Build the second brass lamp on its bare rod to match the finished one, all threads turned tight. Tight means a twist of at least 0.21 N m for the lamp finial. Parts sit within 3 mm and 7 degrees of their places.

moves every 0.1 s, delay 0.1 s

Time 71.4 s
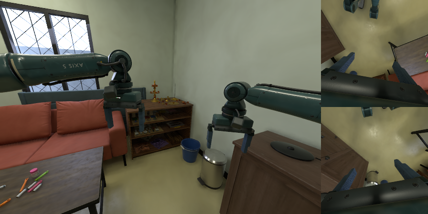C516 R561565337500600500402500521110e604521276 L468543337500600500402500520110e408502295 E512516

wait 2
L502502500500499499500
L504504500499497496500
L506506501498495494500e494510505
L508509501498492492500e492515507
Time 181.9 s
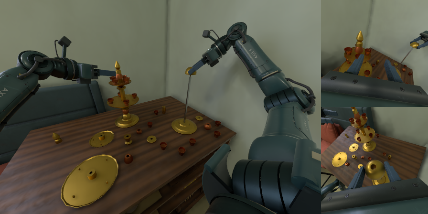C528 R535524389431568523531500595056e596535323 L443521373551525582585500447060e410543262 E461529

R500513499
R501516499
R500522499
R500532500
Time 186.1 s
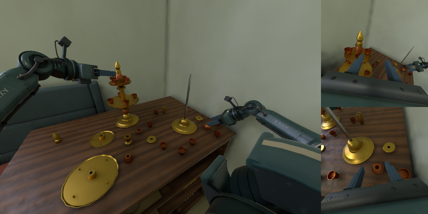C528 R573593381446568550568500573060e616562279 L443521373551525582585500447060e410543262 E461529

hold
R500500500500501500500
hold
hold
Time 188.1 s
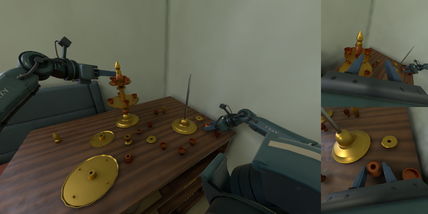C528 R571605384447568550569500573043e615564282 L443521373551525582585500447060e410543262 E461529

R500500500500500500490
R500500500500500500490
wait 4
R500494500
R500486500
R498472499
R496461497500498500500e502493500
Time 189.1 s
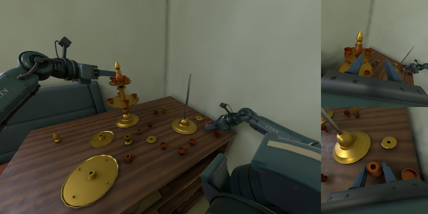C528 R571603384447568550569500573043e615563282 L443521373551525582585500447060e410543262 E461529

R491452493500497500500e502492501
R487449490500495500500e501493503
R485447488501494500500e501492504
R484446488501494500500e500493508
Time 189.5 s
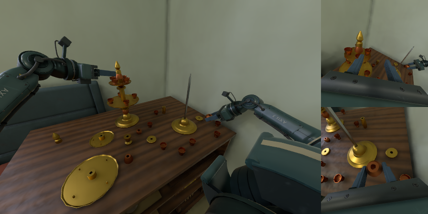C528 R568584381445569547566500576043e616560283 L443521373551525582585500447060e410543262 E461529

R483448487500494500500e499493512
R483447487500494501500e498492515
R483446487500494501500e497491518
R483447487500494501500e495489523
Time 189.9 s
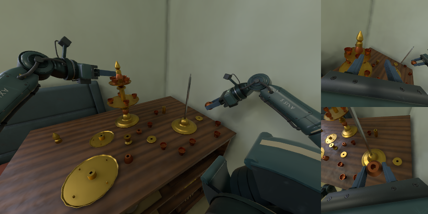C528 R561562375441569543559500581043e615556287 L443521373551525582585500447060e410543262 E461529

R483447488500494500500e493488527
R483446490500494500500
R480447496500492501500
R477450505500490501500
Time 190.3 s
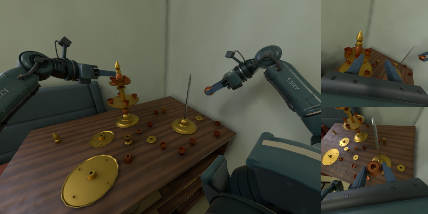C528 R554539370438569537551500586043e613551298 L443521373551525582585500447060e410543262 E461529

R475458518500489500500
R474464528501488500500
R475472532501488500500
R477478531501489501500
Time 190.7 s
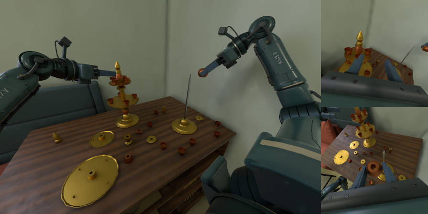C528 R544521376432569526537500593043e602541317 L443521373551525582585500447060e410543262 E461529

R482487527501492501500
R487494521501494500500
R493501512
R498505504500499500500
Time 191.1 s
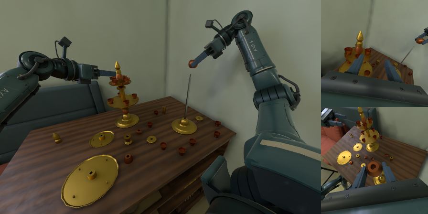C528 R536515387429568517523500597043e588533329 L443521373551525582585500447060e410543262 E461529

R501504500
hold
R500500500
hold
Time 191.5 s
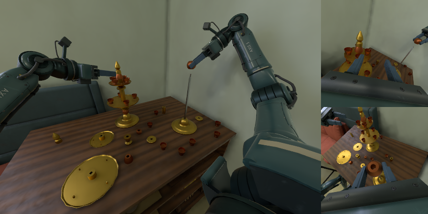C528 R535516389429568516522500597043e588533330 L443521373551525582585500447060e410543262 E461529

R501500500
R501504500
R501509499
R500512499
R500514499
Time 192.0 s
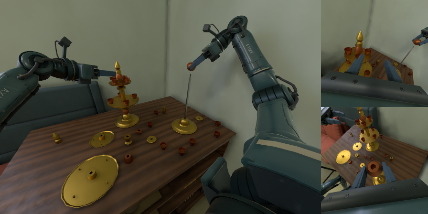C528 R535519389429568516523500597043e590534329 L443521373551525582585500447060e410543262 E461529

R500515500
R501514500
R501513499
R500514499
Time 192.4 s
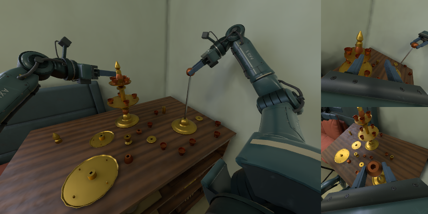C528 R535525389429568516522500597043e593537326 L443521373551525582585500447060e410543262 E461529

R500518499
R500523500
R500534500
R501543500
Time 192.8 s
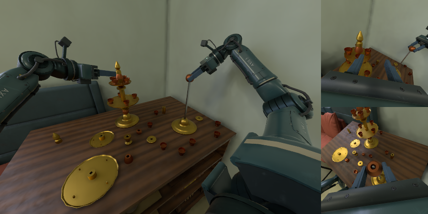C528 R535533388429568516523500597043e597539323 L443521373551525582585500447060e410543262 E461529

R501549500
R500549500e513505485
R500550500e511505487
R501550500e509504489
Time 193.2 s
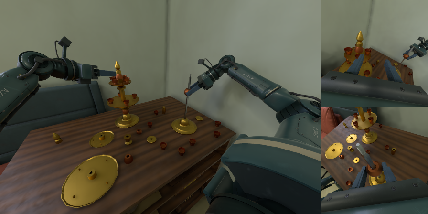C528 R535551389429568516522500597043e603542315 L443521373551525582585500447060e410543262 E461529

R501549500e507502492
R501548499e505501494
R501543499e503501497
R501536500e502501499
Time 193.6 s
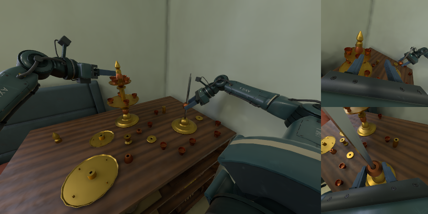C528 R535574389429568516522500597043e606542312 L443520373551525582585500447060e410543262 E461529

R501527500e501500500
R500519500e499500502
R500513500e500500501
R500509500e500500500
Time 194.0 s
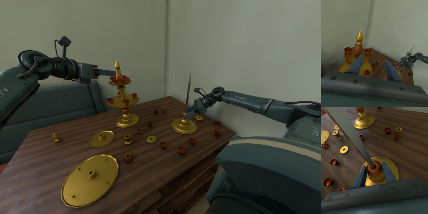C528 R535586389429568516522500597043e606543312 L443520373551525582585500447060e410543262 E461529

Re500500500
R501502499500500499500
hold
hold
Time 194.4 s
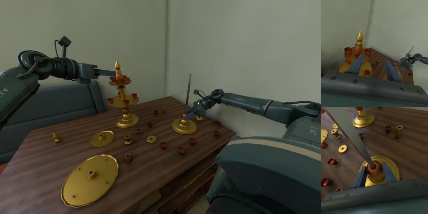C528 R535589389429568516523500597043e606543312 L443520373551525582585500447060e410543262 E461529

R500503500500500500512
R500502500
R502497499
R505489498
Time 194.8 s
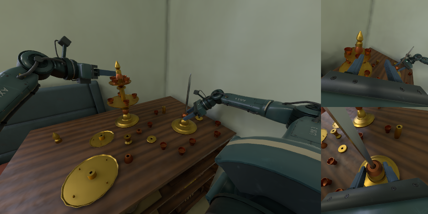C528 R535590389429568517523500597053e606543312 L443521373551525582585500447060e410543262 E461529

R512484497
R518483496
R526482496500502500500
R531484497500504500500e510502484
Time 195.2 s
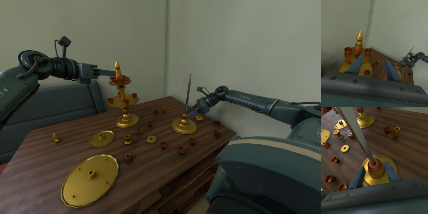C528 R540584388429568517523500597055e608542309 L443520373551525582585500447060e410543262 E461529

R528491502500509500500e509502485
R521500509500514500513e507500487
R516505513500518500500e506498490
R514506514500519500500e504499491
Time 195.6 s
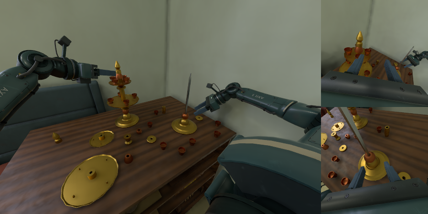C528 R551580389432568526535500594057e611543303 L443520373551525582585500447060e410543262 E461529

R514506514500518500500
R515507514500519500500
R515507514500519500500
R515507514500519500500
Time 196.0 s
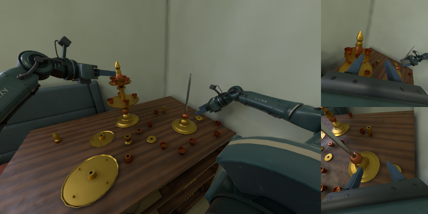C528 R558583395441568543560500580068e613542299 L443521373551525582585500447060e410543262 E461529

R515507515500519499500
R516507514500519499500
R514507513500518500500
R512509512501516500500e499496502
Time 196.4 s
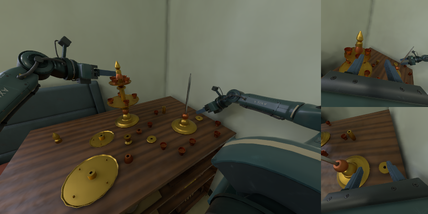C528 R564586401456569558579500561068e613539298 L443521373551525582585500447060e410543262 E461529

R508516511501511500500e497499507
R503520509500506500500e496503510
R501518506e496502509
R499511504500501500500e497502507
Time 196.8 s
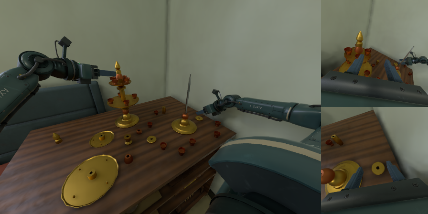C528 R567592406466568565589500546068e612538301 L443521373551525582585500447060e410543262 E461529

hold
hold
hold
R500504501
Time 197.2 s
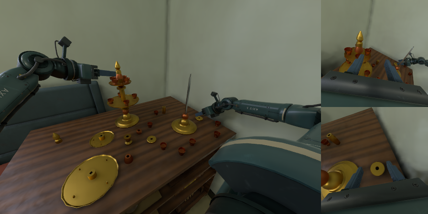C528 R567595407467568565589500546068e611539303 L443521373551525582585500447060e410543262 E461529

R500508504
R500514507
R499518508
R499518506
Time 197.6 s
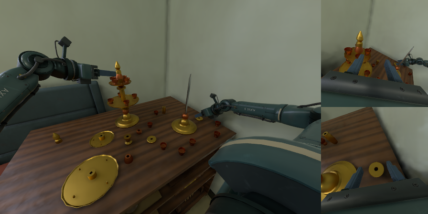C528 R567600409467568565589500546068e610539305 L443521373551525582585500447060e410543262 E461529

R500516503
R500512501
R500507500
R500503500
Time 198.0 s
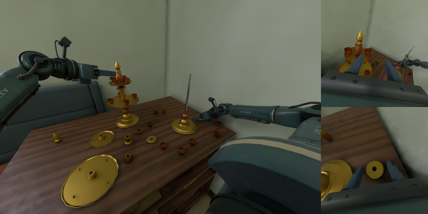C528 R567606410467568565589500546068e608540308 L443521373551525582585500447060e410543262 E461529

hold
hold
R500501500500500500460
R500501500500500500460
R500501500500500499460
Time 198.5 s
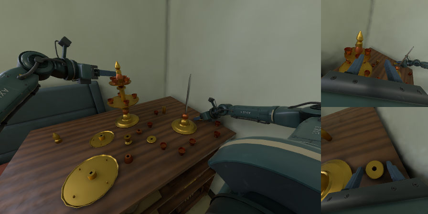C528 R567606410466568565589500546064e608540308 L443521373551525582585500447060e410543262 E461529

R500501500500500499460
R500501500500500500490
R500501500500500500490
R500501500500500500490
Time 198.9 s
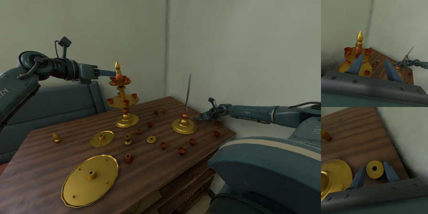C528 R567606410467568565589500546052e608540308 L443521373551525582585500447060e410543262 E461529

hold
hold
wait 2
R500494500
R500487500
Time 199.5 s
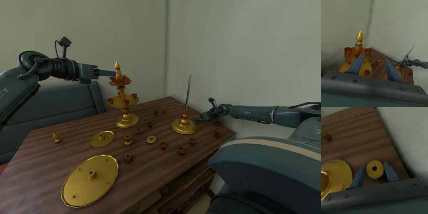C528 R567606410467568565589500546051e608540308 L443521373551525582585500447060e410543262 E461529

R499475500
R497468499500498500500
R495463498500496500500
R494461497500495501500
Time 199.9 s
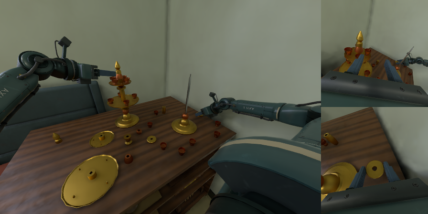C528 R566597409466569565589500546051e609539306 L443521373551525582585500447060e410543262 E461529

R492459496500494501500
R490455495501492500500e502503497
R488452494501491500500e501504498
R489450493500491500500e499503502
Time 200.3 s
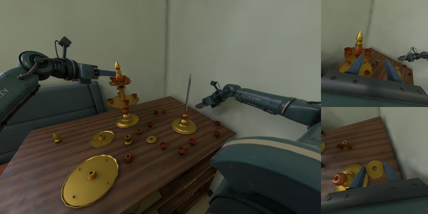C528 R563577407460568561583500556051e611539303 L443521373551525582585500447060e410543262 E461529

R488448493500490500500e496502508
R487446493500490501500e494503511
R487444493500490501500
R487444492500490500500
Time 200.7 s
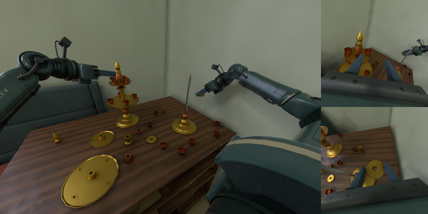C528 R558555404451568554574500567051e609540306 L443521373551525582585500447060e410543262 E461529

R487445493500490500500
R487444493500490500500
R487444492500489500500
R487448492500489500500
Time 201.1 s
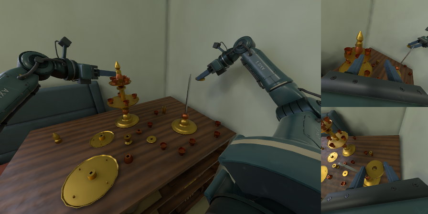C528 R552531401443569546563500578051e602540317 L443521373551525582585500447060e410543262 E461529

R484457490500486500500
R479468488500483500500
R477483486500482500500
R478494485500482500500
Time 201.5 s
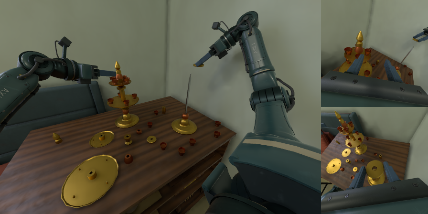C528 R545514396435568532544500590051e588536330 L443521373551525582585500447060e410543262 E461529

R481499487500483501500
R482501488500484501500
R485504490500487500500
R489506492500490500500
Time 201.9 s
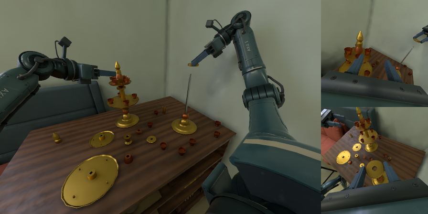C528 R537514390428568515521500598051e583534333 L443521373551525582585500447060e410543262 E461529

R495508496500494500500
R499508498
R500505499
hold
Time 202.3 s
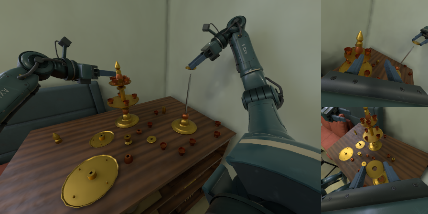C528 R535518388428568510514500599051e583536333 L443521373551525582585500447060e410543262 E461529

hold
hold
R502505501
R503510501
R503513500
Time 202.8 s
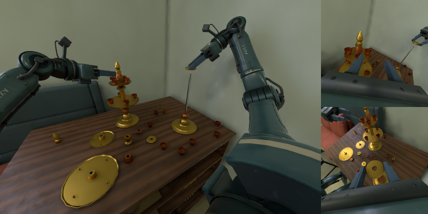C528 R535519389428568510514500599051e584536333 L443521373551525582585500447060e410543262 E461529

R501514500
R500514500
R500514500
R501515500
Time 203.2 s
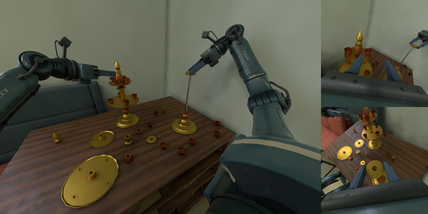C528 R536525389428568510514500599051e588539330 L443521373551525582585500447060e410543262 E461529

R500516499
R500520500
R501526500
R501537500
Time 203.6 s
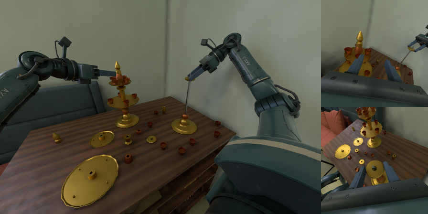C528 R536532389428568510514500599051e593540326 L443521373551525582585500447060e410543262 E461529

R501547500
R501550500
R501551500
R501550501e510498488
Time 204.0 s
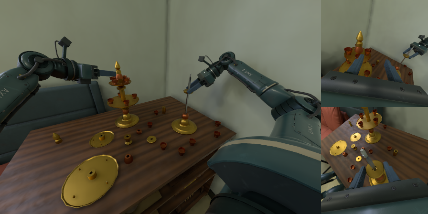C528 R536550389428568510514500599051e601540318 L443521373551525582585500447060e410543262 E461529

R501549501e506501493
R501544500e504501495
R501537500
R501528500
